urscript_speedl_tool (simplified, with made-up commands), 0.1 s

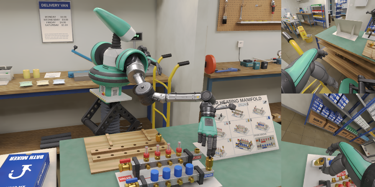R 298 567 971, 0 100 -1, -17 -1 -99, 49, tips 15 15 125, 24 79 125, 7 79 125, -10 39 64, -22 40 59. L 89 461 1903, -12 84 -52, -96 3 28, 96, tips 15 12 123, 21 -106 124, 4 -106 125, -13 -107 122, -28 -104 102. Base. Camera 724, 0 31 95, 100 -1 0

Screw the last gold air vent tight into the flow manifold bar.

right: speedl(in_tool([0.000, -0.002, -0.011, -0.01, 0.00, -0.21]), a=5)
right: rq_move(124)
right: set_thumb([0.000, 0.000, 0.000])
right: set_index([0.000, 0.000, 0.000])
right: set_middle([0.000, 0.000, 0.000])
right: set_ring([0.000, 0.011, 0.012])
right: set_little([0.000, 0.000, 0.000])
left: speedl(in_tool([0.000, 0.000, 0.000, 0.00, 0.00, 0.00]), a=5)
left: rq_move(0)
left: set_thumb([0.000, 0.000, 0.000])
left: set_index([0.000, 0.000, 0.000])
left: set_middle([0.000, 0.000, 0.000])
left: set_ring([0.000, 0.000, 0.000])
left: set_little([0.000, 0.000, 0.000])
set_base([0.000, 0.000, 0.00])
